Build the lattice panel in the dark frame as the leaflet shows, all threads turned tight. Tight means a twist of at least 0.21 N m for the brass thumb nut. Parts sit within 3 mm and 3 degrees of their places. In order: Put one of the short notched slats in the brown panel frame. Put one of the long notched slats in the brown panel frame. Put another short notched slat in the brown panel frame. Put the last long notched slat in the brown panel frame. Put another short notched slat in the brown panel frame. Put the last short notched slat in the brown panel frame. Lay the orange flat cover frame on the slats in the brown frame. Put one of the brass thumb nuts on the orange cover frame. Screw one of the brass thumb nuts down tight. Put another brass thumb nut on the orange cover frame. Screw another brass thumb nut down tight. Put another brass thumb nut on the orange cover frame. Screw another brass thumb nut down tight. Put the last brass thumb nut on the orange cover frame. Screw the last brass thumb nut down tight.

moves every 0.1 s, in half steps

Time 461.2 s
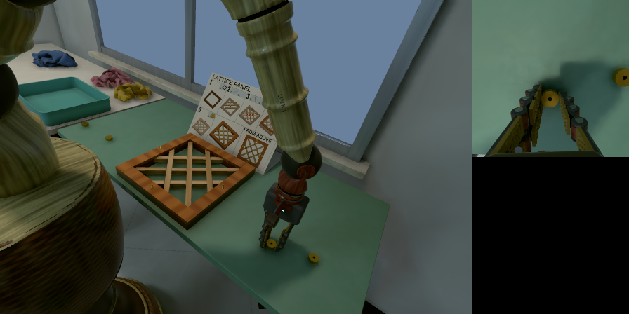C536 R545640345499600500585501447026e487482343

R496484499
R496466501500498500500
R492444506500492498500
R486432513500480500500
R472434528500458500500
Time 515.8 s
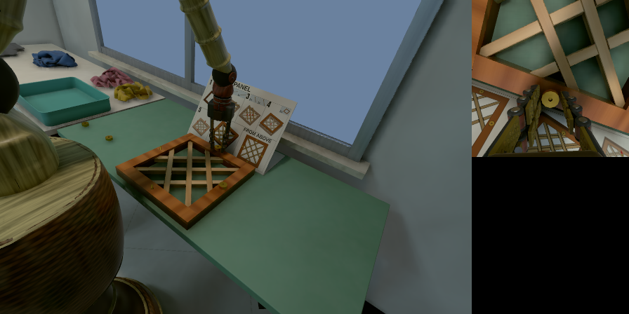C536 R502630446500600500403500524033e455480398

hold
hold
hold
R499496498500450500500
R499496498500400500500
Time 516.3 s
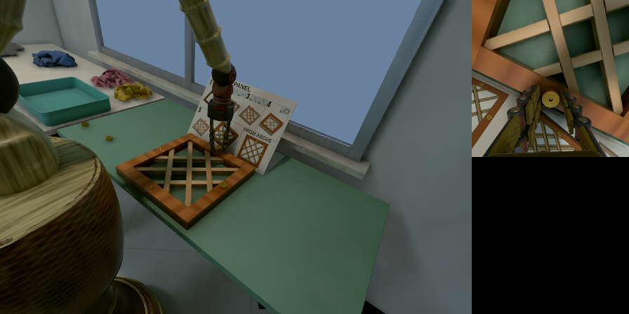C536 R502630445500600500400500503033e455479398

R498496500500374500500
R498498500498372500500
R498498500498372500500
R499496498500372500500
R499496498500372500500
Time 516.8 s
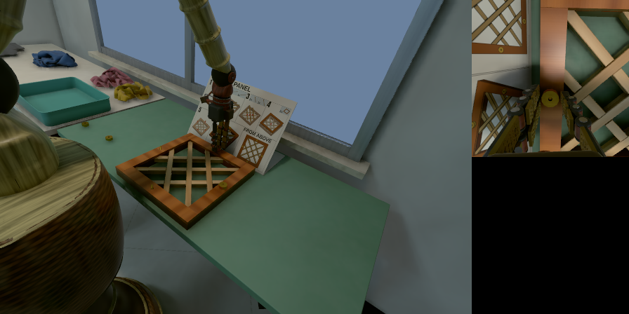C536 R502630446500600500454500411033e455479398

R499496498500372500500
R499498498498372500500
R500496498498372500500
R500496500498372500500
R498496500500374500500
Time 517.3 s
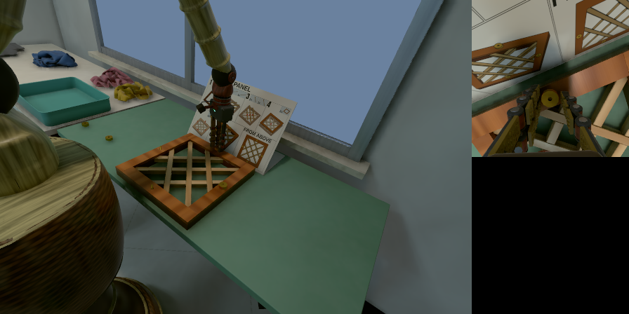C536 R502630446500600500560499420033e455479398

R499498498500374500500
R499496498498372500500
R500496500498372500500
R498496500500372500500
R499498498500372500500
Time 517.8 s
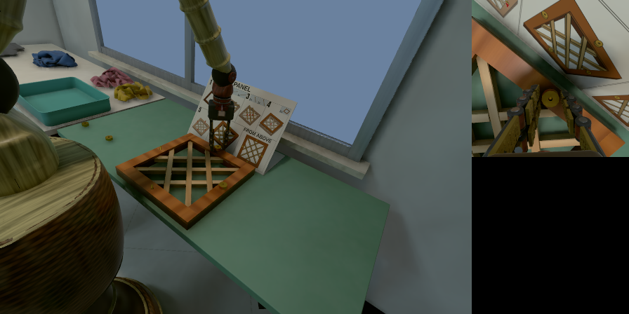C536 R502630446500600500598500519033e455479398

R499496498500372500500
R498496500498372500500
R500496500498372500500
R498498500500372500500
R499498498500374500500
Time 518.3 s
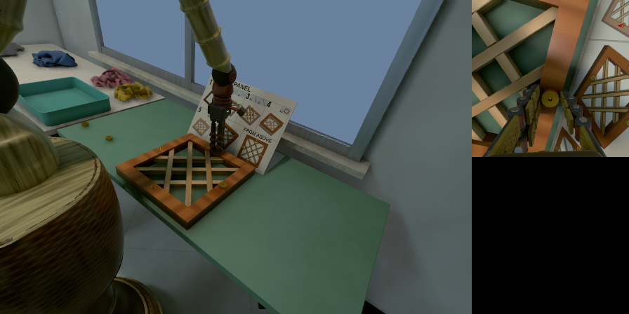C536 R502630446500600500525500597033e455479398

R499496498500374500500
R500496498500380500487
R500496498500416500500
R499498498500458500500
R498496500500486500500
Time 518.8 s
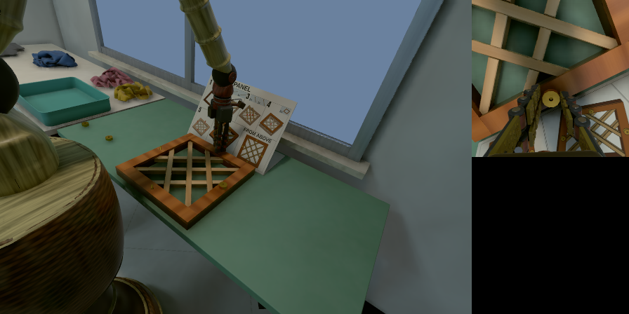C536 R502630445500600500454500589029e455479398

R498496500500504500500
R499496498500550500500
R499496498500596500500
R499496498500622500500
R499496498500628498490
